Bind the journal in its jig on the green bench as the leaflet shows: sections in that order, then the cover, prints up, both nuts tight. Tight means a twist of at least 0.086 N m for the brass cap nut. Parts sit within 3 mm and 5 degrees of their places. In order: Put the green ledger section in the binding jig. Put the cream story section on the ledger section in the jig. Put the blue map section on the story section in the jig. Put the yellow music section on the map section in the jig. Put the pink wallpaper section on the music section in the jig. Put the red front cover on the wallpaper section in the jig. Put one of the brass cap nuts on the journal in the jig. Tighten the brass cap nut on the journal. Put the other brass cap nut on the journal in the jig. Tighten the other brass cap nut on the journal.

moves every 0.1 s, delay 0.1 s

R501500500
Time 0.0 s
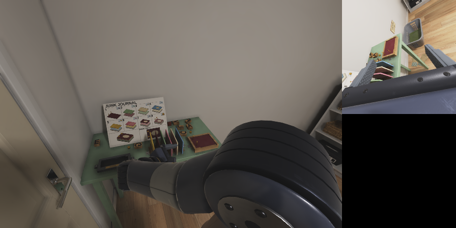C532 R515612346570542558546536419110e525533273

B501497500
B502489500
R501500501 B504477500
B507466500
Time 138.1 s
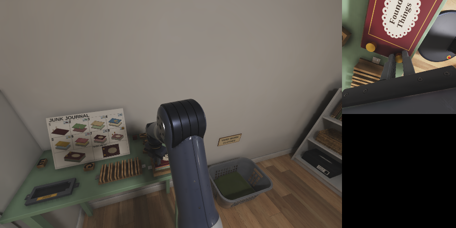C532 R483659378500600500577500436017e508547317

R500500500500559501500
R500500500500560501500
R500500500500560501500
R500500500500559501500
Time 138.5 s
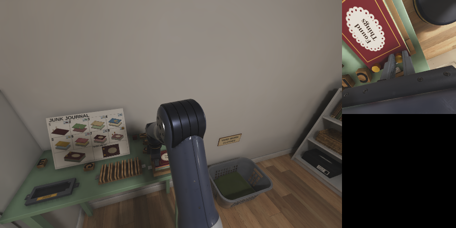C532 R483659378500600500498500400017e507547317

R500500501500559501500
R500500501500559501500
R500500501500560501500
R500500501500559501500
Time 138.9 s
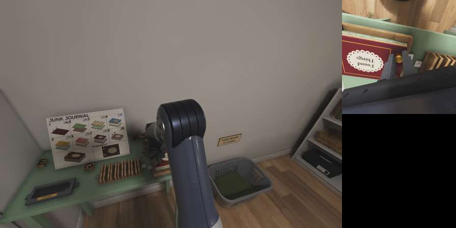C532 R483659378500600500420500440017e507547317

R500500502500559501500
R501500502500559501500
R501500502501560501500
R501500502501560501500
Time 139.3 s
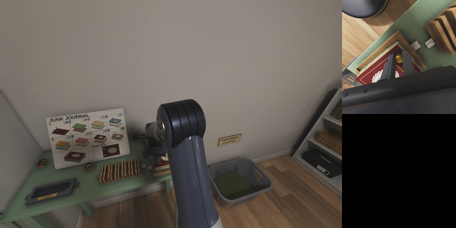C532 R483659378500600499403500524017e508547318

R502500502501560501500
R502500502500560500500
R502500501500559500500
R502500501501559500500
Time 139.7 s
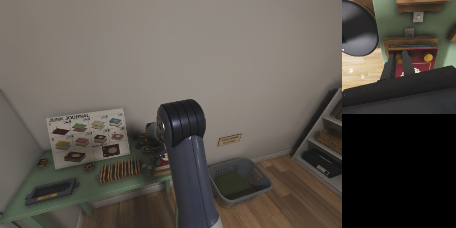C532 R483659378500600499459501591017e508547318

R502500501500559500500
R502500501500560500500
R502500500500534500510
R502500500501486500509
